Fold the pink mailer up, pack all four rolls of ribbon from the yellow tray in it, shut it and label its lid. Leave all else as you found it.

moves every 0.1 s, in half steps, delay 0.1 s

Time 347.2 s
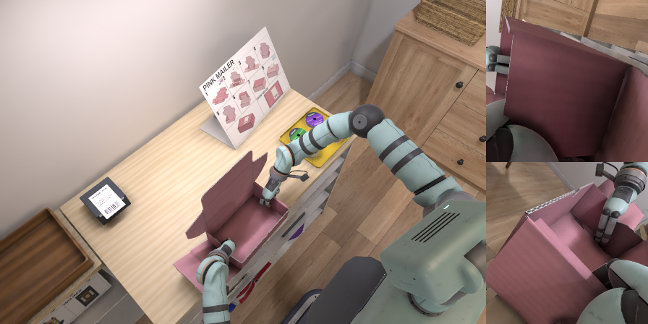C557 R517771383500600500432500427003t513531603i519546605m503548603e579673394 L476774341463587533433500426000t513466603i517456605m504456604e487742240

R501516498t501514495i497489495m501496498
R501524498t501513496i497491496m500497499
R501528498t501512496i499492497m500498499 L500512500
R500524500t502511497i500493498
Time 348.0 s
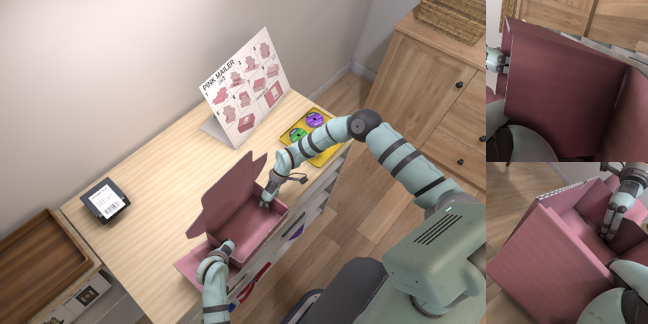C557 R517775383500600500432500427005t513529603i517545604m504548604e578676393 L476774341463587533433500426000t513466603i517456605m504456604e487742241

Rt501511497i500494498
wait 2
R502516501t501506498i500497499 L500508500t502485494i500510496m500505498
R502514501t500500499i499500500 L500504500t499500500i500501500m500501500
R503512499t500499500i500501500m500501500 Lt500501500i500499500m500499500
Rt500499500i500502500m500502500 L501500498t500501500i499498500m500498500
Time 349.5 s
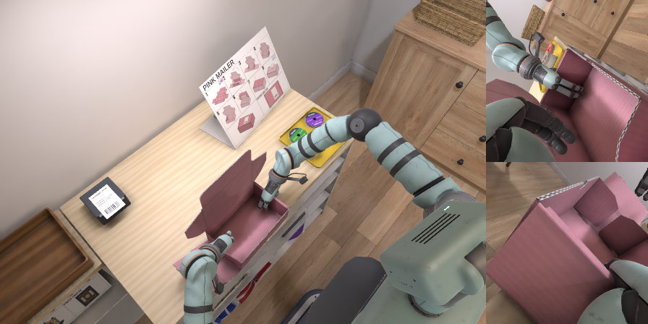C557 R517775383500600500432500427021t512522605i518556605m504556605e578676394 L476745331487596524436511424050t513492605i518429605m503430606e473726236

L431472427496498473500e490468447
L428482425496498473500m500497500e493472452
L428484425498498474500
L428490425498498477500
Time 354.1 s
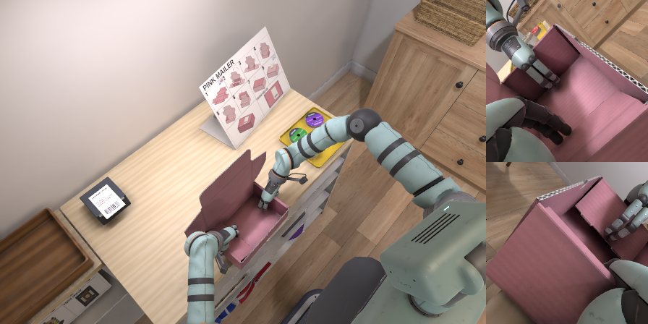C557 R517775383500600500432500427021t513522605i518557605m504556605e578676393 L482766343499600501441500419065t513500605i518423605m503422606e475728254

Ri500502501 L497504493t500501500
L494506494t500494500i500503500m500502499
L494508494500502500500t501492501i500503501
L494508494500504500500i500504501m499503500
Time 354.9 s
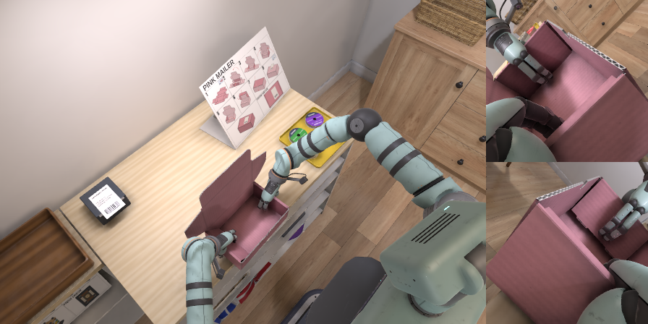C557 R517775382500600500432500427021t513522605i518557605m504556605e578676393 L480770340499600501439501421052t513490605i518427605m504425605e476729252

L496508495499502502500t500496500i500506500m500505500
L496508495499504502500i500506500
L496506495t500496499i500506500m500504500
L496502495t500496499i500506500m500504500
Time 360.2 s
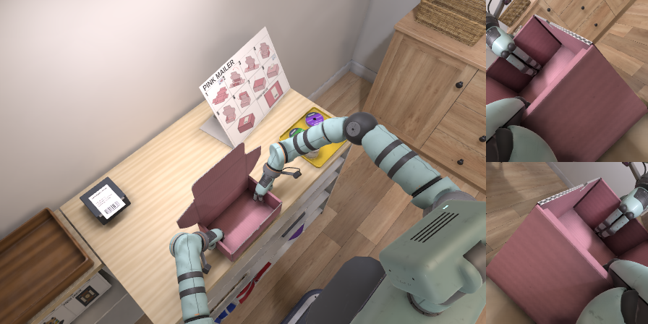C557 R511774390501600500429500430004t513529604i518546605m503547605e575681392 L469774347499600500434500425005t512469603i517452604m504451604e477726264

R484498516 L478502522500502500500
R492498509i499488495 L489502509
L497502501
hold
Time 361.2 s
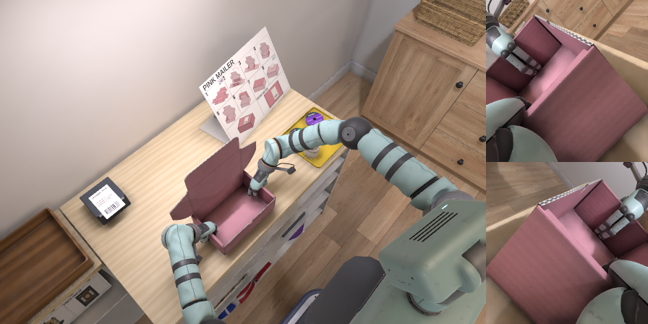C557 R507774393500600500428500431008t512527605i518547606m503548605e574683391 L465774351499600500432500426008t512471604i517451605m504450604e477724269

R503492499500502500500t500498500i500503500m500503500 L502496497t500502500i500497500m500497500
R503474499t500493500i500509500m500509500 L502474497t500509500i500491500m500491500
R502452497t500488500i500514500m500513500 L502444497t500515501i500485501m500486501
R503428495t500484500i500518500m500514500e519454508 L504418498t500518501i501483501m500484501
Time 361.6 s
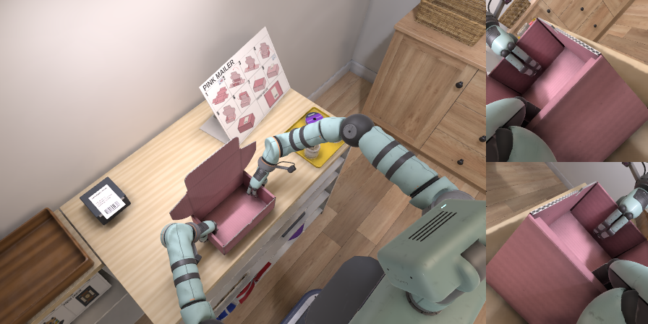C557 R507769394500600500427500431022t512521605i518555606m503556605e575678392 L465768351499600500433499426024t512478604i517443605m504441604e475722268

R508414496t500487500i499515500m500515500e522444507 L503402492501500498500i501487500
R514414490498506499500e526438505 L496408473504498498500
R520424485498512499500e529436503 L486424449506494494500m500497500
R526448479500520500500 L477440427507492493500t501502500i500499500
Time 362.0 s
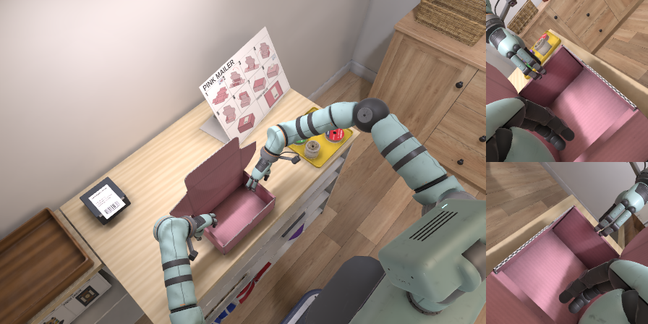C557 R510751392500600500424500435049t512509605i518570606m503570605e582663393 L464749345500600503434502425049t512491605i518430605m504430605e469716260

R532470473500528500500 L471454411508490491500
R536478471498532499500 L470460405511490491500
R538480472498532499500 L470462405511490491500
R538482472500530500500 L470462405508490491500
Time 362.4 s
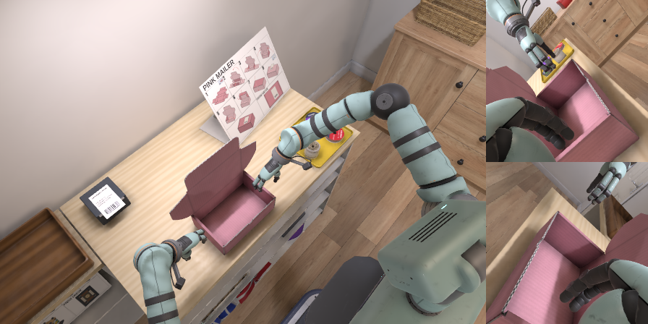C557 R517746386500600500411500455050t512508605i518570606m503571605e590652393 L457740326505599512441512420050t513492605i518430605m504429605e467714238

R537482474500530500500 L470460405508490491500
R532484478498526499500 L470460405509490489500e513486420
R526488483498518499500 L472462409511490491500
R514494490500510500500 L475468423507492493500
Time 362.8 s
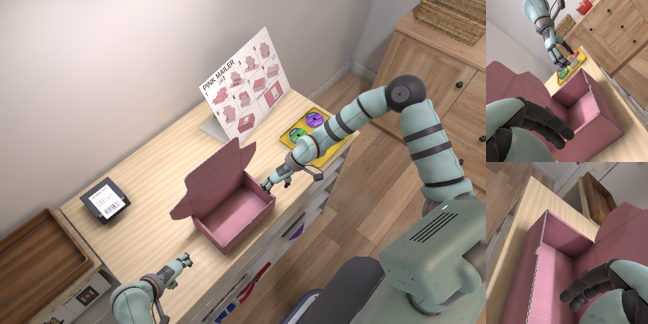C557 R523743381500600500404500473050t512508605i518570606m503571605e594645391 L451731305510597520449523417050t513492605i518430605m504429605e469710219

L481474442506494494500
R502498501 L491484467
hold
hold
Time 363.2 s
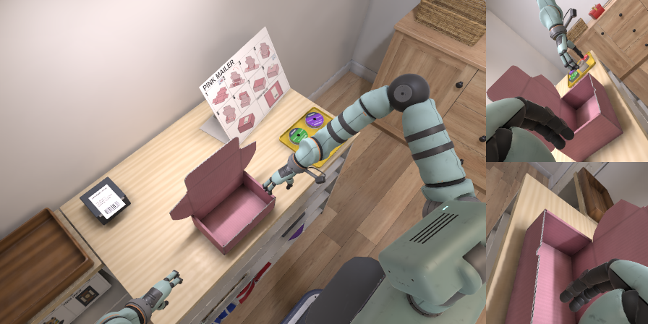C557 R524743381500600500403500474050t512508605i518570606m503571605e594644391 L448728297512596523451526417050t513492605i518430605m504429605e471708213

hold
hold
hold
R504496498 L504498498
R506496499
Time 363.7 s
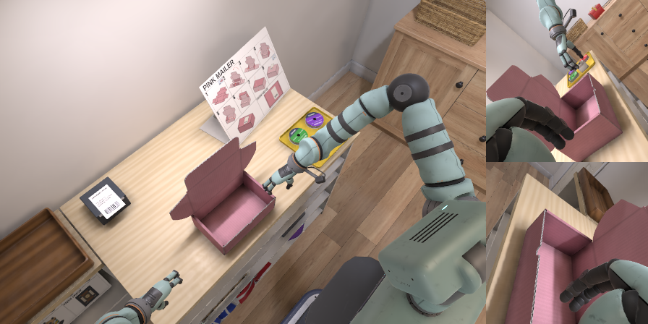C557 R524743380500600500403500474050t512508605i518570606m503571605e594644391 L448728297512597523451526417050t513492605i518430605m504429605e471708213

L506496499
hold
L503496499
hold
B502497500
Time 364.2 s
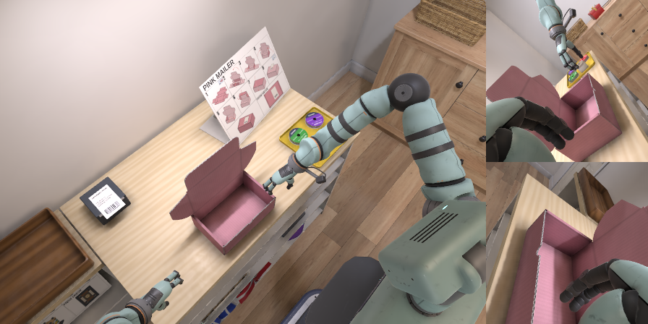C557 R524743380500600500403500474050t512508605i518570606m503571605e594644391 L448728297512597523451526417050t513492605i518430605m504429605e471708212

B509487499
B519475498
B526465498
B529460498
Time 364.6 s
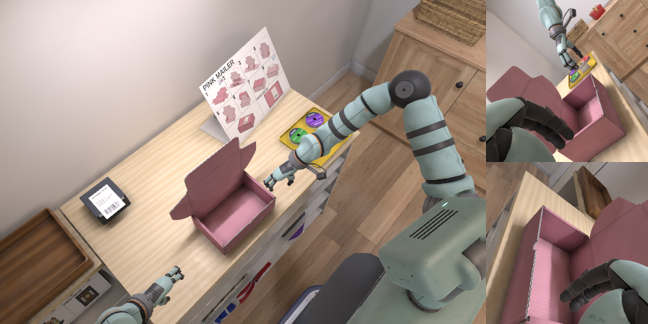C557 R526742389500600501403500474050t512508605i518570606m503571605e597644404 L449728305512596524451527417050t513492605i518430605m504429605e472708226

B529460498
B525466498
B516477498
R499490483 B507491499
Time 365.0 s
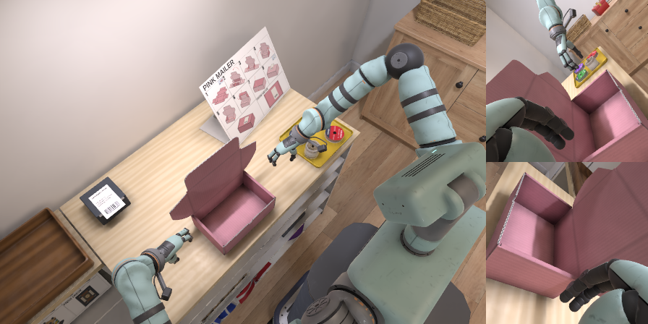C557 R530744412499600499403499475050t512508605i518570606m503571605e600644421 L453728330512597522451525417050t513492605i518430605m504429605e475708243

hold
hold
hold
hold
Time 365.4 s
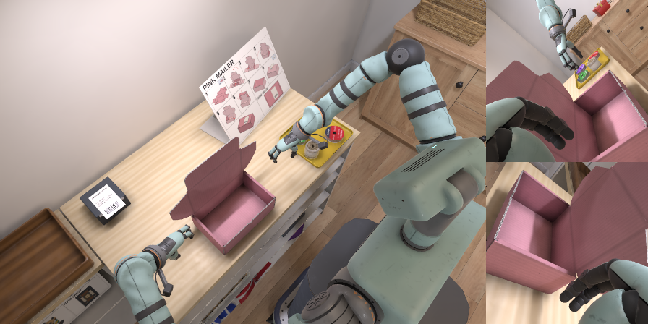C557 R529742410500600501403500475050t512508605i518570606m503571605e600644422 L452728328512596523451526417050t513492605i518430605m504429605e475708244

hold
hold
hold
hold
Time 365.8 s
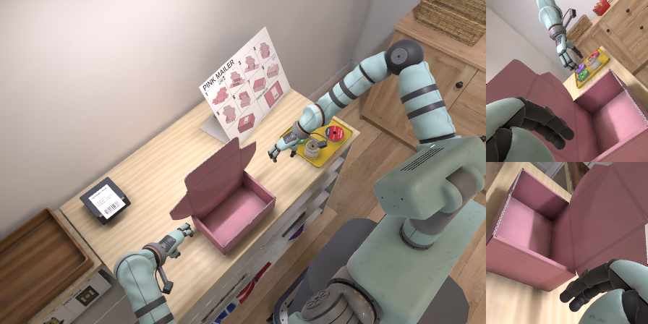C557 R529743412500600500403500475050t512508605i518570606m503571605e600644422 L453728330512597523450526417050t513492605i518430605m504429605e475708244

hold
R515500510500510500500t500497500i500504500m500503500 L497496460498498499500
R528502523500520500500t500491500i500510500m500509500 L495496427t500495500i500503500m500502500
R541502529500528500500t500491500m500509500 L500494445t500499500i500501500m500501500
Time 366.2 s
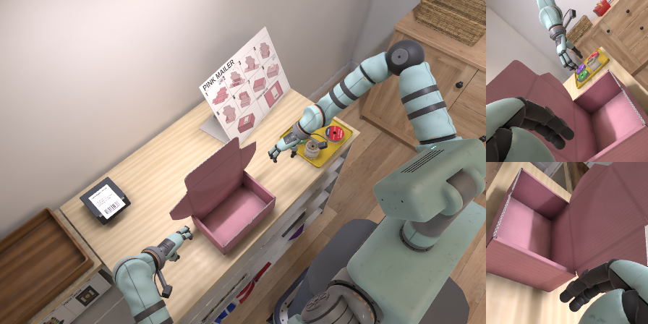C557 R531743413500600500402500480053t512507605i518572606m503572605e602644422 L452728323513597522451526416050t513492605i518430605m504429605e477706238

R549504535500532500500 Lt500495500i500504500m500502500
R551506538500534500500 Lt500501500i500499500m499500500
R550506540500536500500 Li500499500
R549506539500536500500
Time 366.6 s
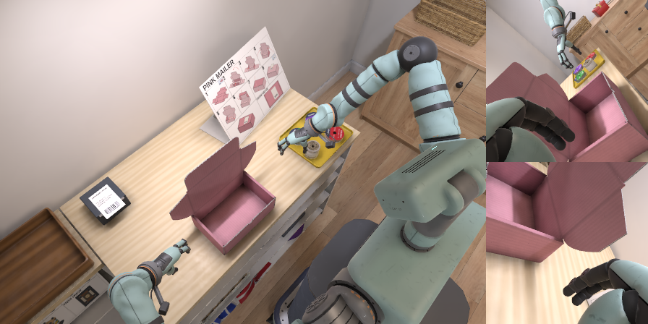C557 R541744421499600500400499505069t512499605i518580606m503580605e612643424 L452728319513597523451526417045t513489605i518432605m503431605e478705236

R550506537501536498500e547510512
R550504537501536498500e552516512 Lm501500500
R552504537500536500500
R550504537500536500500
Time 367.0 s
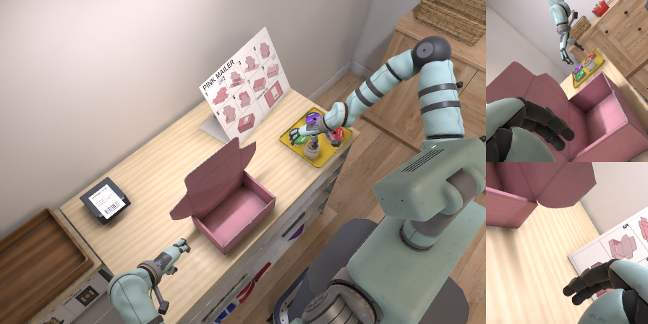C557 R552746430500600500406500533069t512498605i518580606m503580605e623646427 L451728319513597522451526417048t513490605i518431605m503430605e478705236

R548506536500534500500e548520507
R541504532500528500500e548526507
R532502524501522498500e537522505
R518500512501512498500
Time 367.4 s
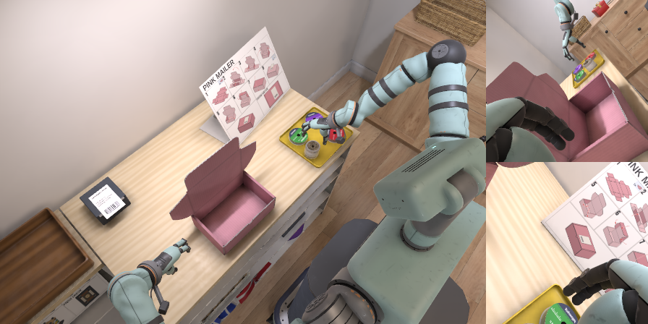C557 R561748437500600500416500554069t512498605i518580606m503580605e634651428 L452728319513597522451526417048t513490605i518431605m504430605e478705236

R506498502500504500500
hold
hold
hold
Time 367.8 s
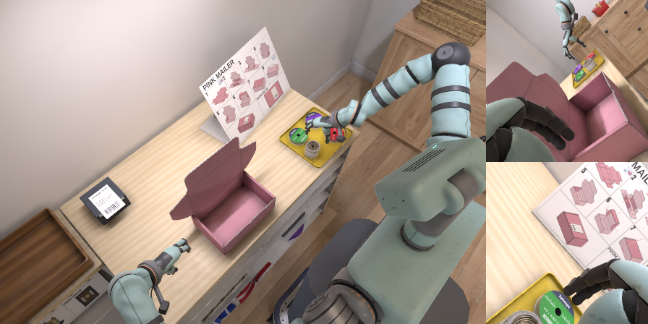C557 R563748438500600500418500557069t512498605i518580606m503580605e634651428 L452728319513597522451526416048t513490605i518431605m504430605e478705236

hold
R500520500
R496544502e494550520
R496556502e497564522
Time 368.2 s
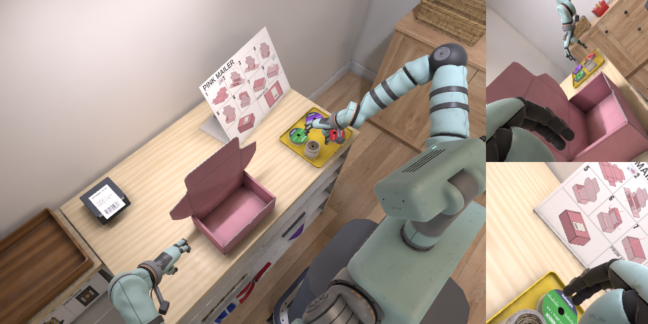C557 R562753438500600500418501557069t512498605i518580606m503580605e633656430 L452728318513597522451526416048t513490605i518431605m504430605e478705236

R501558503e500566519
R502552501e497560515
R503544499
R503534499
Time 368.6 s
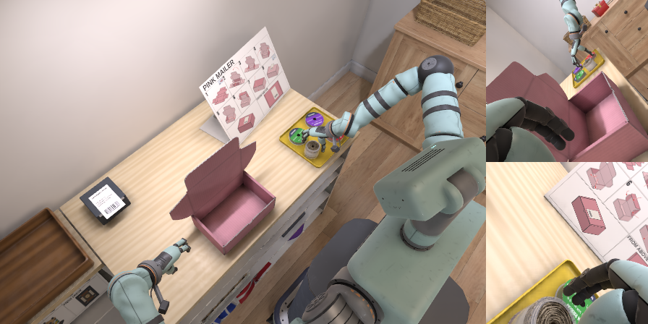C557 R562765439501600500418501557069t512498605i518580606m503580605e633668433 L452728319513597522451526417048t513490605i518431605m504430605e478705236

R502526497
R501512498
hold
hold
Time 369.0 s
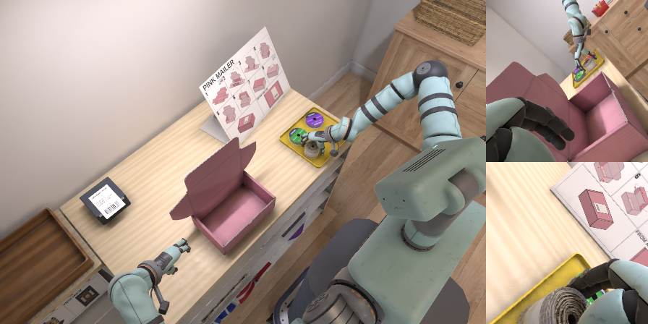C557 R562769439500600500418500557069t512498605i518580606m503580605e632672434 L452728319513597522451526416048t513490605i518431605m504430605e478705236

hold
R503500499t500503500i500497500m500495500
hold
Ri500497500m500495500
R500498500t500503500i500497500m500495500
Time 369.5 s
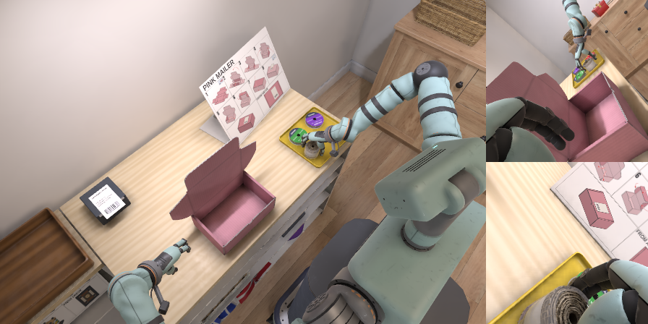C557 R562769439500600500418500557063t512501605i517577606m503576605e632672434 L452728319513597522451526416048t513490605i518431605m504430605e478705236

Ri500497500m500495500
Rt500503500i500497500m500495500
Rt500503500i500497500m500495500
R503492499i500497500m500495500
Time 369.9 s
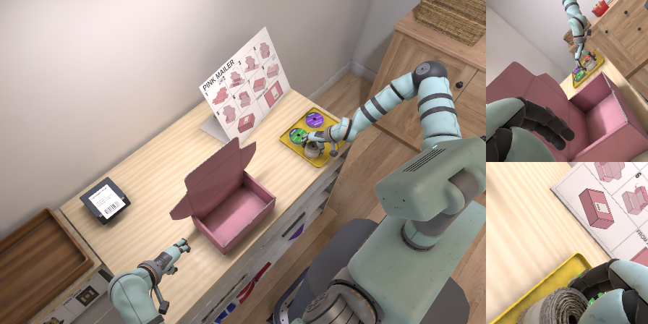C557 R561769439500600500418500557055t512504605i517574606m503570605e632672434 L452728319513597522451526416048t513490605i518431605m504430605e478705236

R503470499t500503500i500497500m500495500
R502442497t500498500i500497500m501500500
R496416492i500496500m500501500e523454487
R486402481
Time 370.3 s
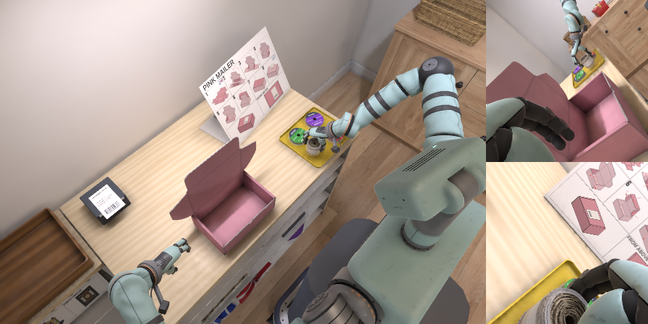C557 R561758438500600500418500557054t513503605i517570606m504569605e636665432 L452728319513597522451526416048t513490605i518431605m504430605e478705236

R459420454t500498500i500496500
R428450427t500499500i500500499m500499500
R414476412t501508500i500496499m500496499e392486504
R408488406t500501500i500498500m500497500e373492496
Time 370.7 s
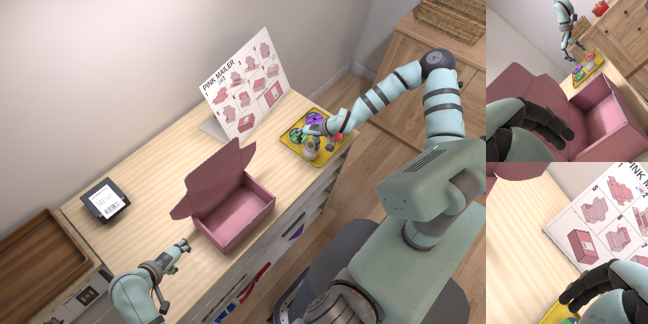C557 R547746424500600500418500557053t513503605i517567605m503568605e623658431 L452728319513597522451526416048t513490605i518431605m504430605e478705236

R407492405t500503500i500495501m500495500e368500485
R408494406t500503499i500495500m500495500e370498472
R410496408t500503500i500495500m500495500e372502459
R407494408t500503500i500494500m500495500
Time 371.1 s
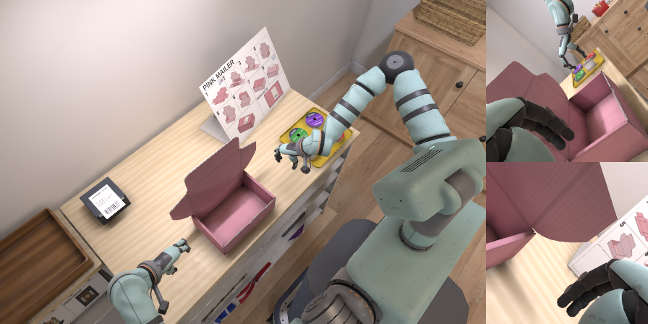C557 R526746403501600500418501558042t513507605i517562605m503563605e594658426 L451728319513597522451526416048t513490605i518431605m504430605e478705236

R404494409t500505500i500495500m500495500
R405498411i500495500m500495500
R407498413t500505500i500494500m500495500
R405498411t500506500i500495500m500495500
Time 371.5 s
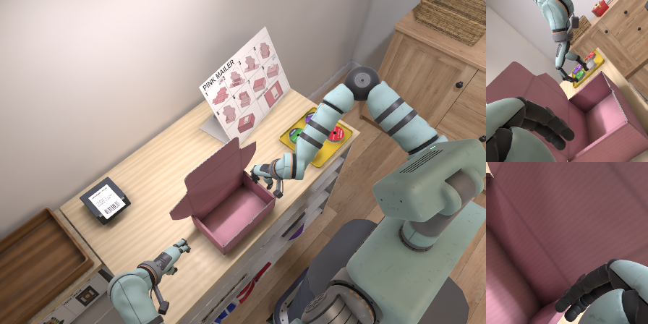C557 R504745383501600500418501558032t513512605i517556605m503557605e571661411 L451728319513597522451526416048t513490605i518431605m504430605e478705236

R404496413t500506500i500494500m500495500e419524411
R406498417t500506500i500494500m500495500
R412510426t500506500i500494500m500495500
R426530442t500506500i500494500m500495500
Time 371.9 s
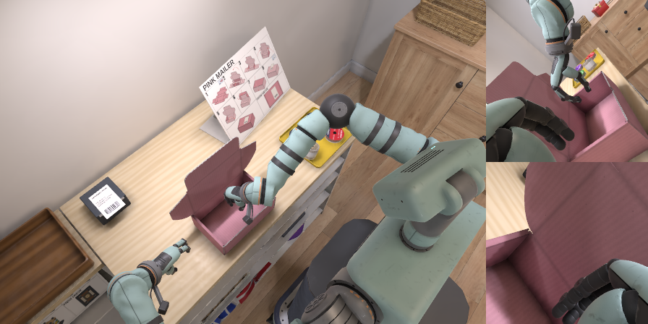C557 R483747364502600500418501558019t513518605i517549606m503551605e555668391 L451728318513597522451526416048t513490605i518431605m504430605e478705236

R451554473t500506500i500494500m500495500
R477572502t500506500i500494500m500495500
R494576513t500506500m500495500
R501570510t500506500m500495500e501572496 L504496501
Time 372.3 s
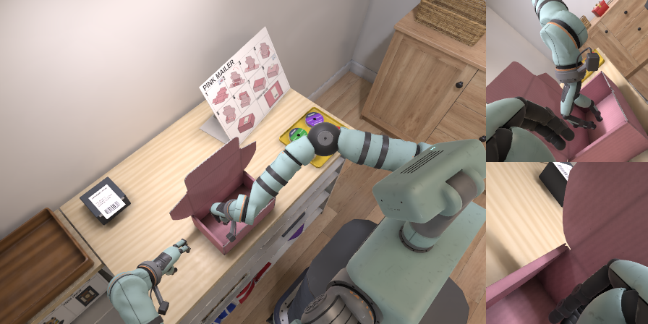C557 R475762361501600499418501558006t513525605i517542605m503545606e551682384 L451728319513597522451526416048t513490605i518431605m504430605e478705236

R503548507t500506500e504560501
R503526502t500506500e504538501
R503510502t500506500e503520499
Rt500506500e500510500
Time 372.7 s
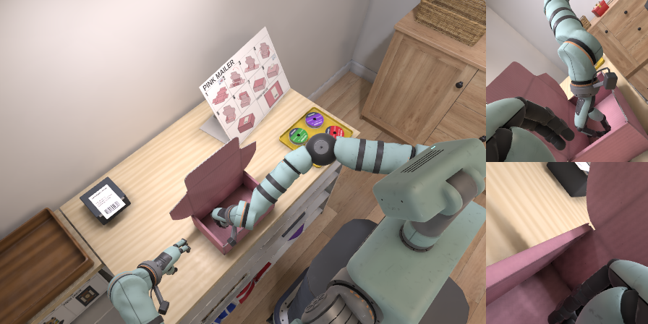C557 R475769361500600500418501557000t513531605i517542605m503542605e551691384 L451728318513597522451526416048t513490605i518431605m504430605e478705236

Rt500507498i500496499m500498499
Rt501514494i499491496m501496497
Rt501511495i499492497m501497498
Rt501505498i500496498m500499499
R503496502t501503499i500497499m500500501
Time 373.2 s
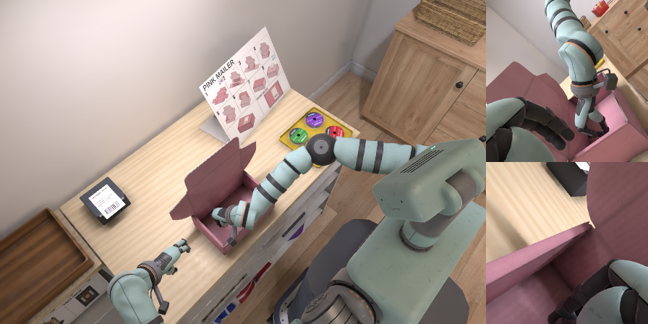C557 R475769361500600500418500557000t512535604i518542605m504540604e551691384 L451728319513597522451526416048t513490605i518431605m504430605e478705236

Rt500503499i500498499
R503496502t500503499
Ri500497499
Rm500500499
hold
R506482499t500499500i500501500m499504500
